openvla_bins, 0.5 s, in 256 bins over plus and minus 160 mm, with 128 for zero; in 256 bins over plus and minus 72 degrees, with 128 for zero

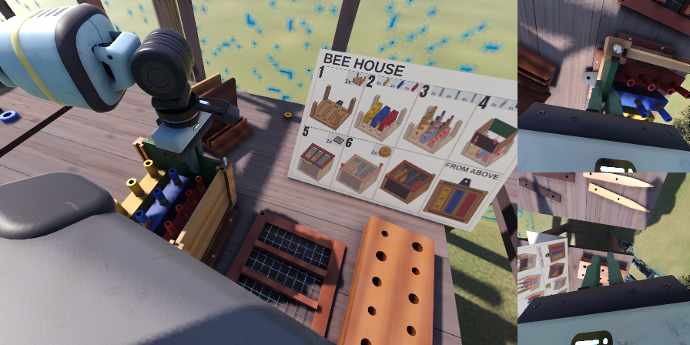R 473 89 156, 0 62 78, 3 78 -62, 14. L -128 -17 474, 0 63 78, -34 73 -59, 7. Base. Head 29 52. Camera 479, 0 -62 -78

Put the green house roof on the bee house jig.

128 128 128 128 128 128 33 128 132 133 128 128 128 1 128 128 128 128 128
